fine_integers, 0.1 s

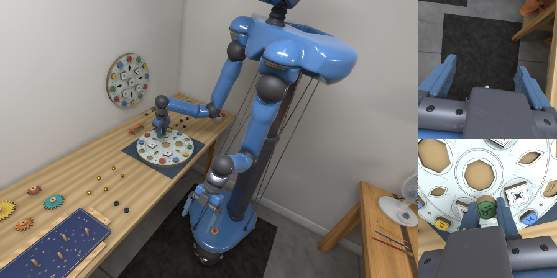R 466 -148 85, 0 -1 -100, 76 65 -1, 29. L 356 487 187, 36 38 -85, 72 -70 0, 94. Base. Camera 499 886 880, -24 -76 -61, -97 19 15
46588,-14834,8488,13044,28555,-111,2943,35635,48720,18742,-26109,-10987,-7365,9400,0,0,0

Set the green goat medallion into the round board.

49455,-9051,7885,11667,29166,22,1728,35640,48739,18725,-26117,-10988,-7367,9400,2,-1,5
